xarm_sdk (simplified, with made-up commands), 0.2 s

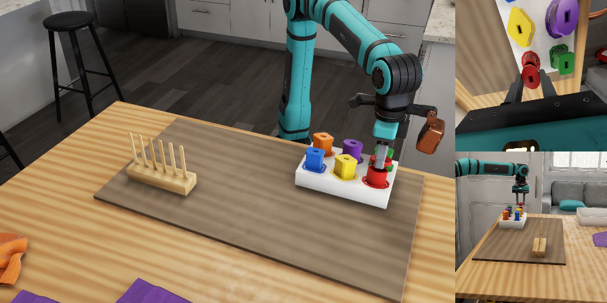R 412 442 1007, 0 2 -100, -98 -22 0, 33. Camera 1287 686 1652, -62 -52 -59, -62 78 -4
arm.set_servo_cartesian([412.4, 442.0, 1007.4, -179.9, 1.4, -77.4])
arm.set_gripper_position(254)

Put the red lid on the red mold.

arm.set_servo_cartesian([412.5, 440.4, 994.9, -179.8, 9.0, -76.9])
arm.set_gripper_position(179)
